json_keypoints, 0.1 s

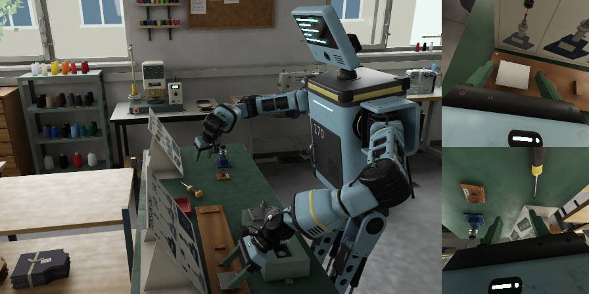R 537 -286 997, 21 -44 -87, 91 42 1, 56. L 546 401 896, 71 -1 -70, -1 -100 1, 90. Base. Camera 711 1286 1619, -15 -93 -34, -99 17 -2
{"right": {"points": [511.3, -233.1, 1102.1, 502.1, -301.6, 996.9, 571.0, -269.6, 997.5]}, "left": {"points": [460.9, 402.6, 980.4, 545.6, 346.6, 896.2, 546.5, 456.3, 895.6]}, "base": [0.0, 0.0, 0.000]}

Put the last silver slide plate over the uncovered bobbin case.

{"right": {"points": [511.3, -233.2, 1102.1, 502.0, -301.6, 996.8, 570.9, -269.7, 997.4]}, "left": {"points": [461.4, 401.6, 973.5, 546.1, 345.6, 889.2, 546.9, 455.3, 888.6]}, "base": [0.0, -0.1, 0.000]}
